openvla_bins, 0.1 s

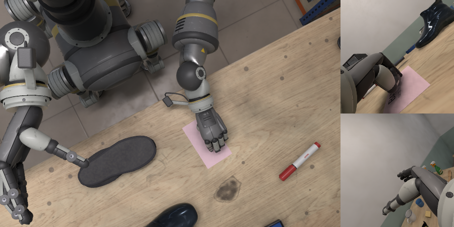R -152 98 490, 69 72 -4, -71 68 -20, 81, tips 13 -10 103, 18 89 104, 3 90 105, -11 90 102, -24 88 86. L 107 91 987, 23 65 72, -27 -67 69, 0, tips 18 -37 67, 15 -40 104, 5 -37 62, -9 -34 55, -19 -32 50. Camera 998, 0 -6 -100

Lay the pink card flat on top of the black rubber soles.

128 128 128 128 128 128 255 128 128 128 128 128 128 128 128 128 128 128 128 128 128 128 128 128 128 128 128 128 0 128 128 128 128 128 128 128 128 128 128 128 128 128 128 128
